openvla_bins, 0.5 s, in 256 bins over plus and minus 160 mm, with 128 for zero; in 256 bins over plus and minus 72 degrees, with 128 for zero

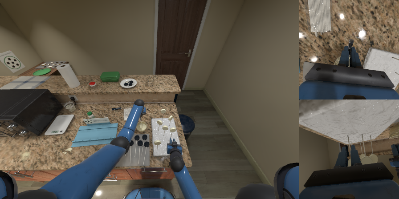R 174 319 767, 9 -19 98, -99 -7 8, 15. L -84 152 934, -3 53 85, 99 -7 8, 10. Base. Camera 1775, 0 -72 -69

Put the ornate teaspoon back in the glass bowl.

128 128 128 128 128 128 42 129 147 133 154 127 130 20 128 128 128
